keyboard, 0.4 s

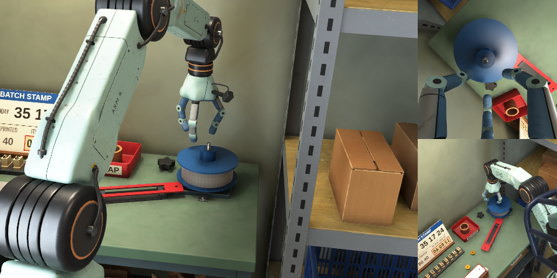R 0 518 1186, 0 100 0, -95 0 -32, 61, tips 0 -38 146, 34 19 147, -33 19 147. Base. Camera 659, 2 41 91, 100 -5 0

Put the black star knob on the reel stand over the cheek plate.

> a63 f29 w42
